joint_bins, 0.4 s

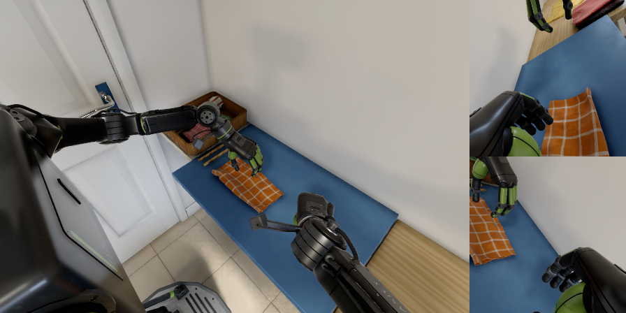R joints 85 57 -112 122 27 -39 67, 460 -144 134, 16 9 -98, 85 50 18, 42, tips 15 19 125, 21 76 126, 4 76 125, -12 76 121, -28 77 109. L joints 42 37 -50 91 75 -58 -34, 503 106 81, 5 -9 -99, -38 92 -10, 46, tips 15 -16 124, 21 -78 125, 4 -77 125, -13 -77 122, -27 -80 109. Torso joints 477. Base. Camera 162 -265 669, 44 54 -72, 75 -66 -4

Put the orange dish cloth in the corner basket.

137 130 122 125 145 135 113 111 128 128 128 128 128 128 128 128 128 128 128 128 128 128 128 143 115 120 99 151 100 74 124 128 128 128 128 128 128 128 128 128 128 128 128 128 128 128 128 128 128 128
